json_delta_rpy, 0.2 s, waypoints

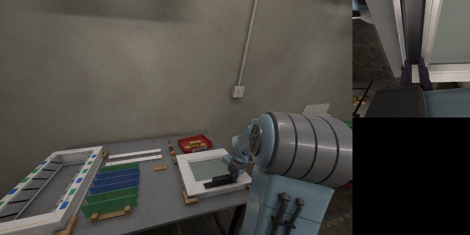R 364 -196 63, 0 0 -100, 98 18 0, 12. Camera 30 165 557, 90 -20 -40, -22 -98 0

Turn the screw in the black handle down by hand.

{"arm": {"position": {"x": 1.2, "y": 0.7, "z": 0.0}, "rotation": {"roll": 0.0, "pitch": 0.0, "yaw": -12.2}, "grip": 0.01}}
